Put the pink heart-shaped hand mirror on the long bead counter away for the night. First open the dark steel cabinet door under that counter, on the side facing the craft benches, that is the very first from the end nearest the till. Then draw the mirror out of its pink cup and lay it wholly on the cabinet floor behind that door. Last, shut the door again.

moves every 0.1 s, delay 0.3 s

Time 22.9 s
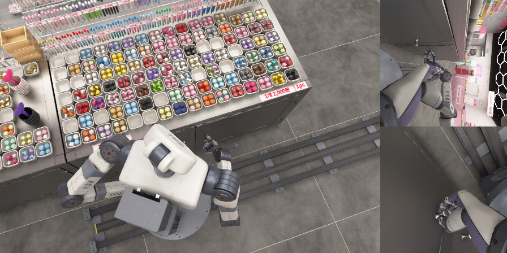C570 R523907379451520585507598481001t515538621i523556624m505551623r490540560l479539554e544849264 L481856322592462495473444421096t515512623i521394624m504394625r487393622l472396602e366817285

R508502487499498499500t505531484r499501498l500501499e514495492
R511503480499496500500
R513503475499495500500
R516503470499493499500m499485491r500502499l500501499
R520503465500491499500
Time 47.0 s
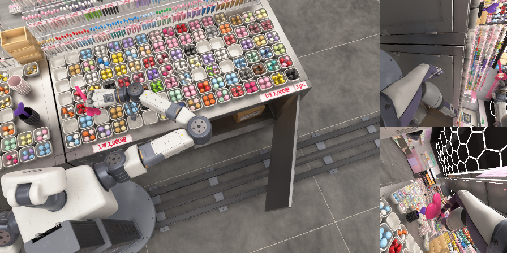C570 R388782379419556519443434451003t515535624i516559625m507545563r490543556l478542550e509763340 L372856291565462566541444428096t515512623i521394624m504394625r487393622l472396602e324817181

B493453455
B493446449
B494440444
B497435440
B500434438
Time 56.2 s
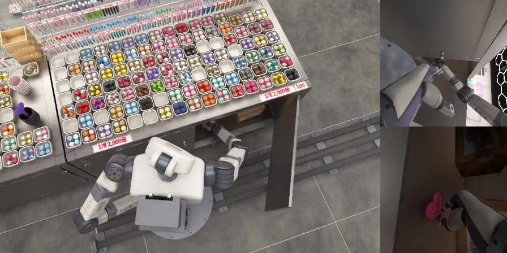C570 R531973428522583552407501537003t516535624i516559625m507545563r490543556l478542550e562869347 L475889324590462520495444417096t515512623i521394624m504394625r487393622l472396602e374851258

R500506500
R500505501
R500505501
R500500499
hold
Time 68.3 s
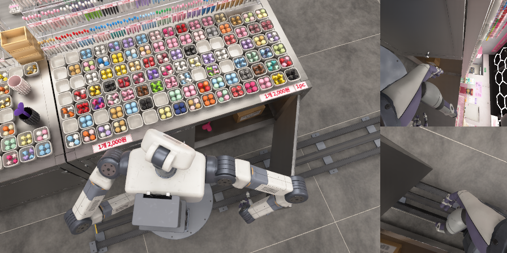C570 R585921288505555584518582445039t515520624i524573625m506574625r490540566l479539559e610808289 L475866324590462520495444417096t515512623i521394624m504394625r487393622l472396602e374828258

R547481455499481491500
R551480459499479491500
R553479465499476491500
R557478476500473493500
R556479489500471495500
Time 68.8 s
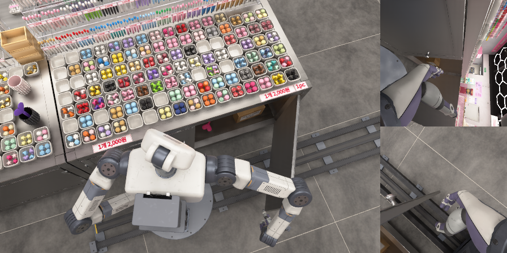C570 R608912264487557581548575455039t515520624i524573625m506574625r490540566l479539559e611804285 L475866324590462520495444417096t515512623i521394624m504394625r487393622l472396602e374828259

R554481507501470497500
R547484523501470499500
R538488537500472501500
R529492543499476502500
R521495544499481503500
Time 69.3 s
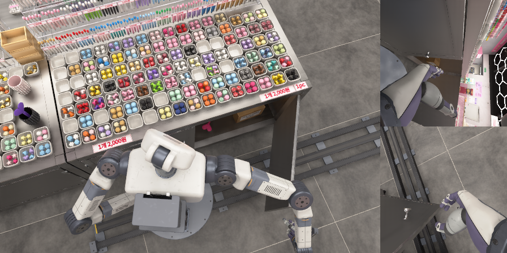C570 R631902259456558568568571483039t515520624i524573625m506574625r490540566l479539559e611804283 L475866324590462520495444417096t515512623i521394624m504394625r487393622l472396602e374828259

R513497538499486503500
R508498531499489502500
R505499523500492502500
R503499514500496501500
hold
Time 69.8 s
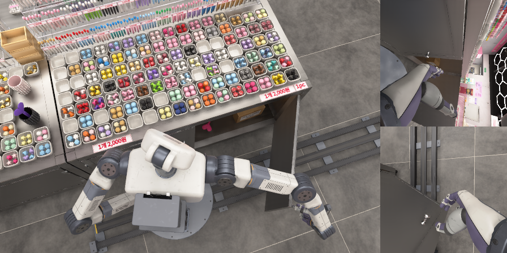C570 R642899278432557547567574507039t515520624i524573625m506574625r490540566l479539559e613799290 L475866324590462520495444417096t515512623i521394624m504394625r487393622l472396602e374828258

R500500500
hold
hold
R495504503
R489509507
R486511509
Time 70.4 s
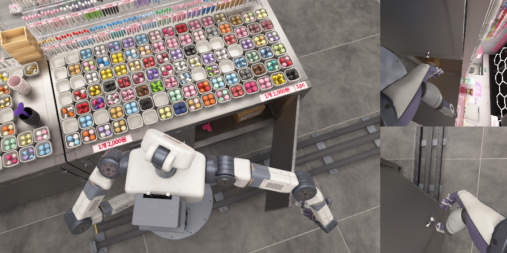C570 R643899283429556543565575510039t515520624i524573625m506574625r490540566l479539559e614798292 L475866324590462520495444417096t515512623i521394624m504394625r487393622l472396602e374828258

R486511509
R486511509
R486511508
R489509506
R492506505
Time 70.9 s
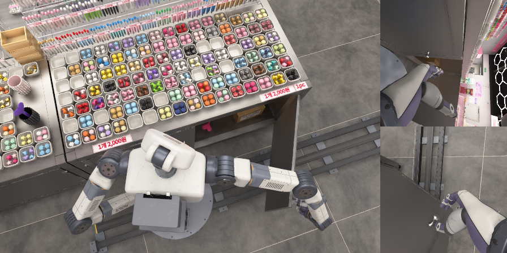C570 R638903286429556543566575510039t515520624i524573625m506574625r490540566l479539559e614797293 L475866324590462520495444417096t515512623i521394624m504394625r487393622l472396602e374828258

R496503503
hold
hold
Rt500505500i500495500m500495500
hold
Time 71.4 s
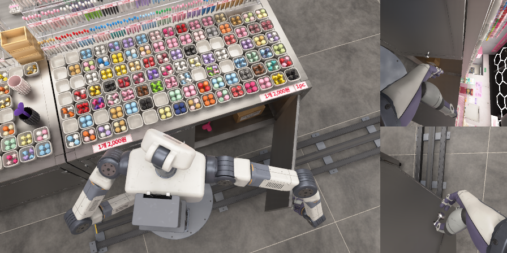C570 R633906289429556543565575510039t515520624i524573625m506574625r490540566l479539559e614797294 L475866324590462520495444417096t515512623i521394624m504394625r487393622l472396602e374828258

Rt500505500i500495500m500495500
Rt500504500i500495500m500495500
Rt500504500i500495500m500495500
Rt500504500i500495500m500495500
Rt500500499i500495500m500495500
Rt500499500i500495500m500495500
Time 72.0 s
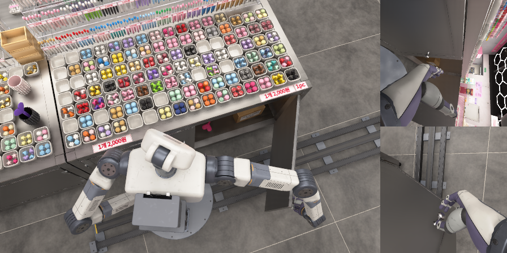C570 R633906289429556543565575510026t515526624i524566625m506567625r490540566l479539559e614797294 L475866324590462520495444417096t515512623i521394624m504394625r487393622l472396602e374828258

Rt500503499i500499499m500499499
Rt501512498i499497499m500497498r500500498l500500499
Rt502519495i499495498m500495497r500500497l500500497
Rt502518495i499493498m500493497
R498500500i499491497m499492497r500500497l501500497
R490500501500502501500r500500497l501501497
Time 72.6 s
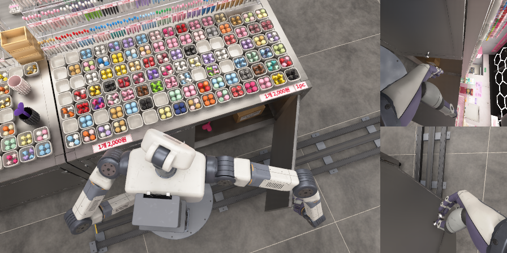C570 R633906289429556543565575510020t515528624i524562625m506563625r490540565l479539559e614797294 L475866324590462520495444417096t515512623i521394624m504394625r487393622l472396602e374828258

R480500503500504501500
R468500505500507500500m500492497r500500497l500500498
R459500508500509500500l500500498
R449500512500510500500r500501497l500500498
R442500516500512500500
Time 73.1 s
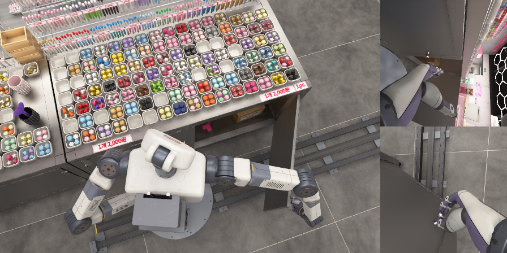C570 R628907290431556546566575507018t515530624i524562625m506562625r490540561l479540554e615793295 L475866324590462520495444417096t515512623i521394624m504394625r487393622l472396602e374828258

R439500520500513501500
R438500523500513501500r499501498l500501499
R438500527500513501500
R439500529500514500500
R441500532501514500500
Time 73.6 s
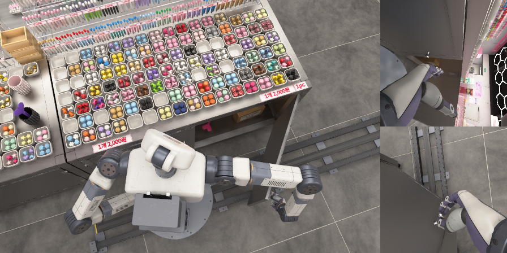C570 R601907298442556559566575493018t515530624i524562625m506562625r491541558l479540552e616787297 L475866324590462520495444417096t515512623i521394624m504394625r487393622l472396602e374828258

R444500535501513500500r500502499l500501499
R445500538501513501500e495530503
R447500540500513500500
R448500544500514500500
R451500546500514500500
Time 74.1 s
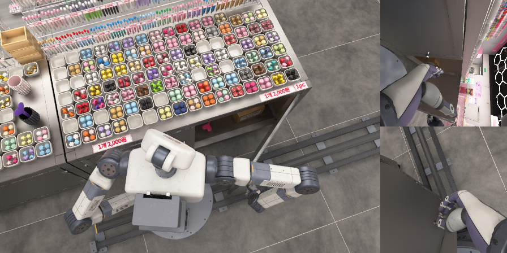C570 R575907312456556570563575479018t515530624i524562625m506562625r490542556l478541551e615793297 L475866324590462520495444417096t515512623i521394624m504394625r487393622l472396602e374828258

R453500548501514500500
R456500549501513500500
R459500551500513500500
R463500551500513500500
R468500549501512500500
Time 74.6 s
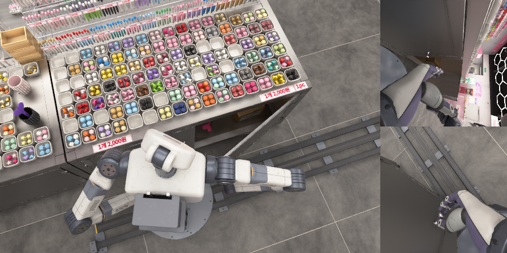C570 R550907334474556579556575465018t515530624i524562625m506562625r490543556l478542551e609814300 L475866324590462520495444417096t515512623i521394624m504394625r487393622l472396602e374828258

R473500545501511500500
R478499540500509500500
R481499536500508500500
R486500530501507500500
R489500524501506500500
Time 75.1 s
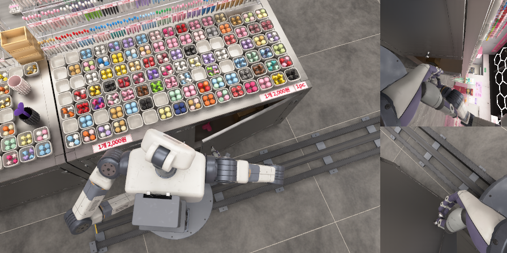C570 R532907359492556583547575454018t515530624i524562625m506562625r490543556l478542551e595837312 L475866324590462520495444417096t515512623i521394624m504394625r487393622l472396602e374828258

R492500518500504500500
R495500513500503500500
R498500507
hold
L500500500
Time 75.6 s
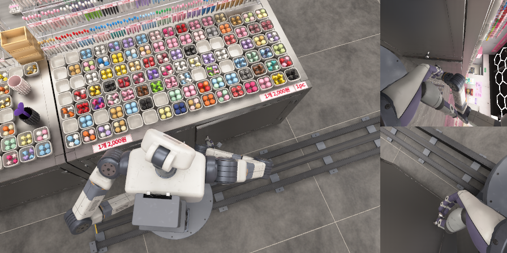C570 R525907374502556583541575448018t515530624i524562625m506562625r490543556l478542551e584845320 L475866324590462520495444417096t515512623i521394624m504394625r487393622l472396602e374828258

hold
hold
R500500500
hold
hold
hold
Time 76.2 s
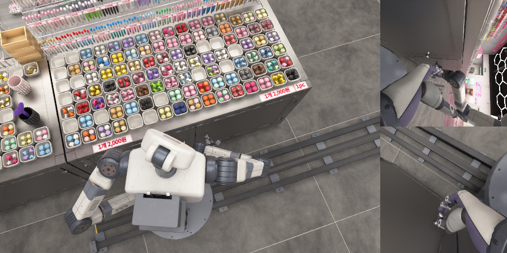C570 R524907376503556583540575448018t515529624i524561625m506562625r490543556l478542551e583845322 L475866324590462520495444417096t515512623i521394624m504394625r487393622l472396602e374828258

Rt502515496i498492498m500493497
Rt501507499i499497499m500497499
Rt500499500i500501500m500501500
Rt500498500i500503500m500503500
Rt500496500i500505500m500505500
Rt500491500i500511500m500511500r500499502l500499501
Rt500491500i500509500r500498506l501498505
Rt500495500m500506500r500498504l500498504
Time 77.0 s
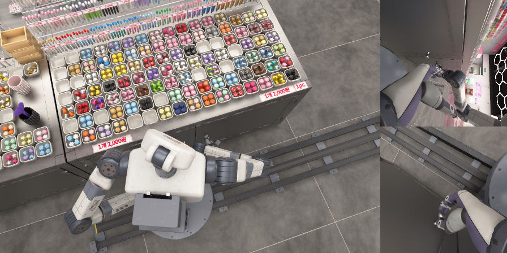C570 R524907376503556583541575448023t515527624i524564625m506564625r490543556l478542551e583846322 L475866324590462520495444417096t515512623i521394624m504394625r487393622l472396602e374828258

Rt500499500r500497504l500500505
Rr500498504l500499504
Rl501499504
R500497494
R501493486r500500502
